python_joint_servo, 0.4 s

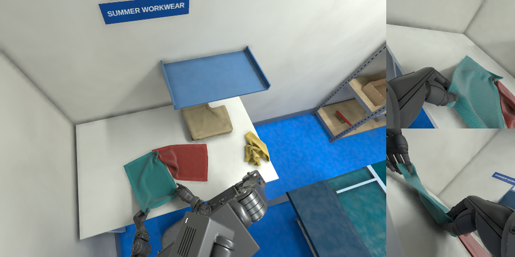R joints 11 41 -88 112 -75 -63 105, 327 -48 24, 64 23 -73, 69 25 68, 0, tips 14 31 105, 23 41 105, 4 41 106, -10 38 102, -23 75 92. L joints -28 46 -31 126 -28 -30 148, 335 135 49, 41 -81 -42, -75 -56 34, 0, tips 13 -34 105, 19 -45 107, 4 -43 108, -10 -38 102, -23 -40 92. Torso joints 791. Base. Camera 135 46 1214, 36 -30 -88, -57 -82 6
right.servo_j([0.194, 0.717, -1.541, 1.956, -1.309, -1.101, 1.838])
right.gripper.move(0.000)
right.move_thumb(0.014, 0.031, 0.105)
right.move_index(0.023, 0.041, 0.105)
right.move_middle(0.004, 0.041, 0.106)
right.move_ring(-0.010, 0.038, 0.102)
right.move_little(-0.023, 0.075, 0.092)
left.servo_j([-0.489, 0.803, -0.541, 2.196, -0.489, -0.530, 2.577])
left.gripper.move(0.000)
left.move_thumb(0.013, -0.034, 0.105)
left.move_index(0.019, -0.045, 0.107)
left.move_middle(0.004, -0.043, 0.108)
left.move_ring(-0.010, -0.038, 0.102)
left.move_little(-0.023, -0.040, 0.092)
torso.move(0.791)
base.move(0.000, 0.000, 0.000)

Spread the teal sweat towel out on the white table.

right.servo_j([0.277, 0.717, -1.534, 1.924, -1.255, -1.005, 1.858])
right.move_thumb(0.015, 0.052, 0.096)
right.move_index(0.016, 0.030, 0.100)
right.move_middle(0.004, 0.036, 0.103)
left.servo_j([-0.440, 0.780, -0.537, 2.177, -0.449, -0.572, 2.569])
left.move_thumb(0.015, -0.052, 0.098)
left.move_index(0.017, -0.032, 0.101)
left.move_middle(0.004, -0.034, 0.103)
left.move_ring(-0.010, -0.039, 0.102)
left.move_little(-0.023, -0.041, 0.092)
base.move(-0.022, 0.010, -0.041)
